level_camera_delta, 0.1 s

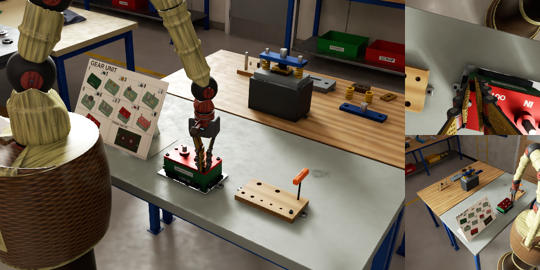R 8 883 1338, 0 100 0, -94 1 33, 10. Base. Camera 981, 0 50 87, 100 0 0

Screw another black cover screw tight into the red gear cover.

R499500500501562500515 B500500500
